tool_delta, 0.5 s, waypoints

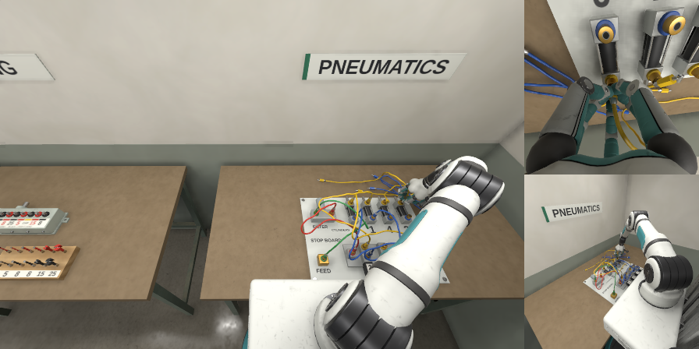R 665 848 559, -7 98 18, -50 -19 84, 7, tips 0 -7 140, 9 -3 144, 9 10 144, -9 11 143, -9 -3 145. Base. Camera 934, 0 77 64, 100 0 0

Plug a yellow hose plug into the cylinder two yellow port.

R504497520500500500525t500523479i459513451m473466455r525467457l542515449 B500500500
